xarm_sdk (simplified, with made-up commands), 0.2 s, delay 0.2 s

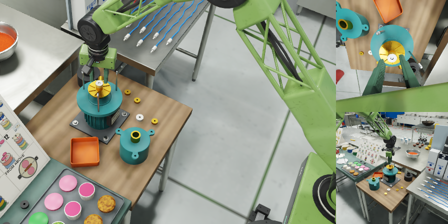R 920 3 230, 0 0 -100, 92 39 0, 36. Base. Camera 417 723 1190, 19 -59 -78, -88 -45 12
arm.set_servo_cartesian([919.6, 3.1, 229.8, -180.0, 0.0, 112.8])
arm.set_gripper_position(295)
base.move(0.0, 0.0, 0.0)

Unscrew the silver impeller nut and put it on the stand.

arm.set_servo_cartesian([919.9, 1.7, 213.9, -180.0, 0.0, 113.0])
base.move(0.0, -0.1, 0.0)
